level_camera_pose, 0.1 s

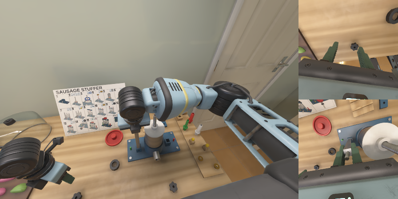R -60 387 257, -5 97 24, 98 0 20, 18. L -336 487 102, 0 100 -1, 98 0 -19, 54. Base. Head -12 40. Camera 1362, 0 64 77, 100 0 0
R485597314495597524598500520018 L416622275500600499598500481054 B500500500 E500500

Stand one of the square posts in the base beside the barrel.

R485597314495597524598500520034 E499500
